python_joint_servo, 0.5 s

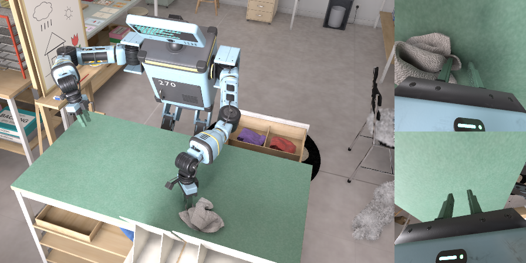R joints 117 69 -84 107 -77 85 -51, 474 -331 941, 0 27 -96, -100 2 1, 32. L joints 107 19 -82 44 74 -82 -27, 694 246 820, 8 6 -99, -78 -61 -10, 35. Torso joints 387. Base. Camera 1673 530 2019, -76 -20 -63, -28 96 4
right.servo_j([2.036, 1.204, -1.460, 1.869, -1.345, 1.487, -0.884])
right.gripper.move(0.032)
left.servo_j([1.868, 0.336, -1.426, 0.767, 1.296, -1.437, -0.472])
left.gripper.move(0.035)
torso.move(0.387)
base.move(0.000, 0.000, 0.000)

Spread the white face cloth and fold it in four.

left.servo_j([1.872, 0.300, -1.422, 0.678, 1.301, -1.433, -0.528])
left.gripper.move(0.021)
